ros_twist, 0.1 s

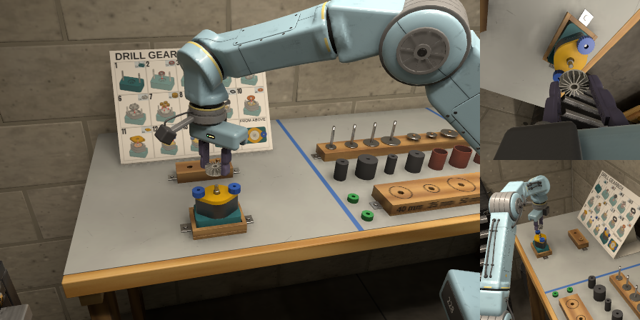R 671 -105 147, 2 4 -100, -92 38 0, 37. Base. Camera 505 486 506, 15 -85 -50, -98 -18 1

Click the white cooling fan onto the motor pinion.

twist: {linear: {x: -0.001, y: 0.000, z: -0.068}, angular: {x: 0.00, y: 0.00, z: 0.00}}
gripper: {position: 0.000}
cmd_vel: {linear: {x: 0.000, y: 0.000}, angular: {z: 0.00}}
